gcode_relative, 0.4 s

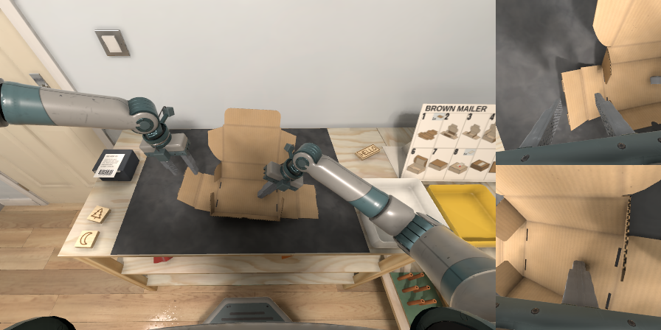R 543 -61 16, 5 47 -88, -10 -87 -48, 0. L 576 205 129, 8 -17 -98, -11 -98 16, 64. Base. Head -1 52. Camera 129 -2 722, 62 -1 -79, -2 -100 0

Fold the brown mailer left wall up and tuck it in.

T1 G91 G1 X-1.4 Y-4.8 Z59.4 A-7.1 B-6.2 C19.4 S0.0
T2 G91 G1 X27.2 Y62.4 Z-11.2 A-0.5 B-7.5 C1.2 S64.3
